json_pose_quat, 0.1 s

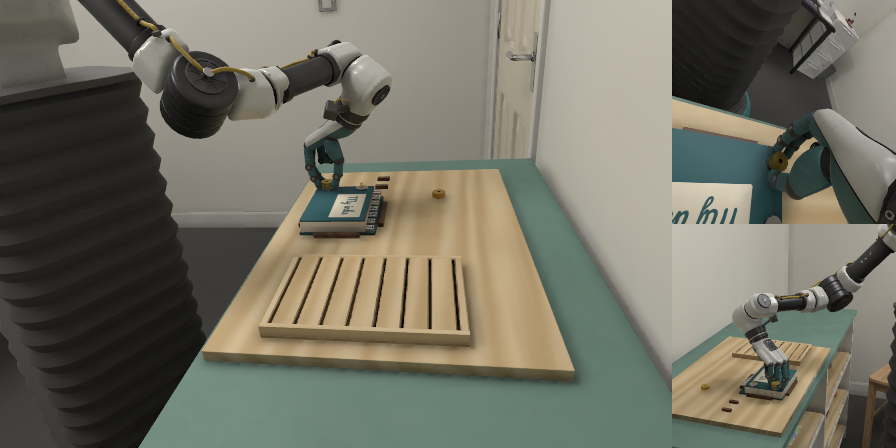R 347 -375 65, 1 0 -100, -14 99 0, 20, tips 16 26 125, 24 60 126, 6 61 126, -10 40 66, -21 39 60. Base. Camera -333 -1018 404, 67 61 -43, 64 -76 -9
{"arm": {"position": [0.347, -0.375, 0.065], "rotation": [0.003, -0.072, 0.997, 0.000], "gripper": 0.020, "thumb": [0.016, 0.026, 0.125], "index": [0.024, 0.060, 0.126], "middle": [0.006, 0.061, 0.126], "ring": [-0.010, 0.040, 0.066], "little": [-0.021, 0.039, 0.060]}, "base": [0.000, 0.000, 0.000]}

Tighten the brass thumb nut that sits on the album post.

{"arm": {"position": [0.347, -0.376, 0.064], "rotation": [0.003, -0.020, 1.000, -0.004], "gripper": 0.004, "thumb": [0.016, 0.038, 0.122], "index": [0.023, 0.056, 0.124], "middle": [0.006, 0.060, 0.124], "ring": [-0.010, 0.041, 0.064], "little": [-0.021, 0.040, 0.058]}}
